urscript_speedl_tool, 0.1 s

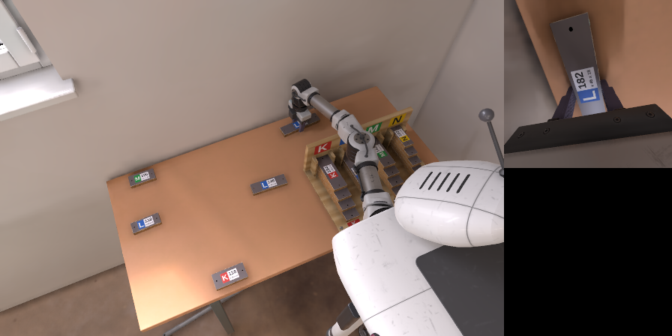R 144 1307 1053, -1 100 1, 46 1 -89, 45. Base. Camera 1322, -4 84 54, 100 5 0

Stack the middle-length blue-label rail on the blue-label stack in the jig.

speedl(in_tool([0.000, -0.001, -0.090, 0.00, 0.00, 0.00]), a=5)
rq_move(173)
set_base([0.000, 0.000, 0.00])
